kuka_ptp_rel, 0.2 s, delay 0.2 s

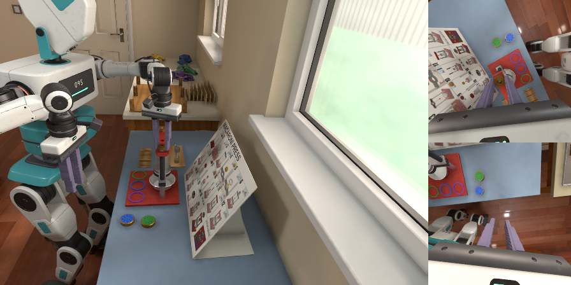R joints 106 79 -84 122 -76 106 41, 340 -350 268, 0 0 -100, 8 -100 0, 29. L joints 99 -5 -82 59 -86 100 -27, 497 -63 265, 0 0 -100, -100 3 0, 29. Torso joints 372. Base. Camera 798 -891 786, -11 86 -49, 98 18 9

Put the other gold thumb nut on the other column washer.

L: PTP_REL {A1 -0.16, A2 -0.19, A3 0.27, A4 -0.26, A5 -0.20, A6 0.15, A7 -24.94}
L: GRIP(22.8)
